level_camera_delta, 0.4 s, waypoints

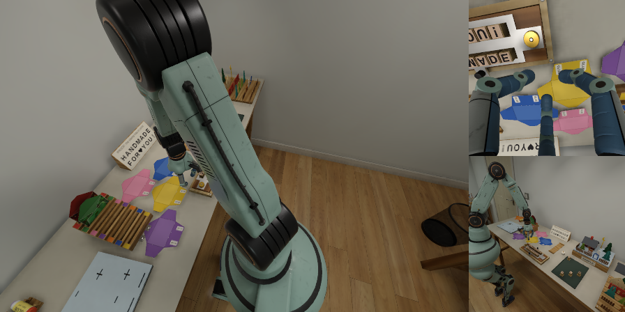R -201 632 405, -1 100 1, -83 0 -56, 37, tips 0 -27 147, 23 13 147, -23 13 147. Base. Head -73 51. Camera 728, 0 77 64, 100 0 0

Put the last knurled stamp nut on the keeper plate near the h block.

R401504505501432501499t500500500i500501500m500500499 B500500500 E500500
